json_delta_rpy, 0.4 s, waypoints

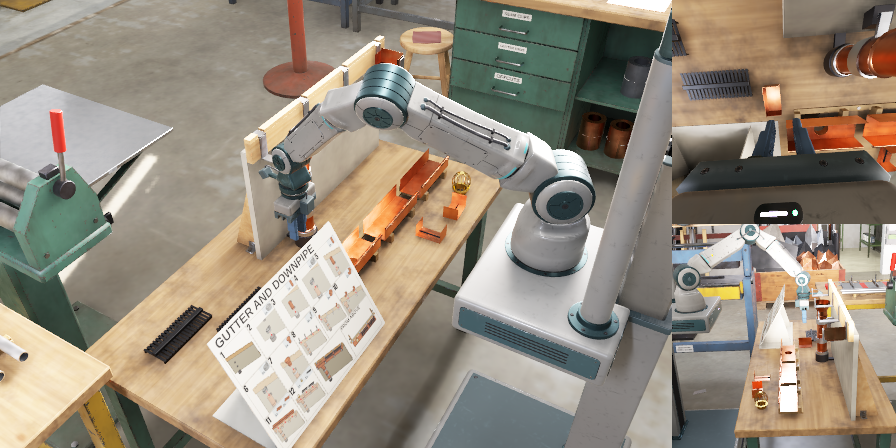R 631 93 174, 1 0 -100, 1 -100 0, 24. Base. Camera -133 1072 1211, 43 -64 -64, -85 -53 -4

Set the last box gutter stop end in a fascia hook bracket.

{"arm": {"position": {"x": 6.9, "y": 50.7, "z": -69.8}, "rotation": {"roll": 0.3, "pitch": 0.3, "yaw": 0.0}}, "base": {"forward": 0.1, "left": 0.0, "turn_left": 0.0}}
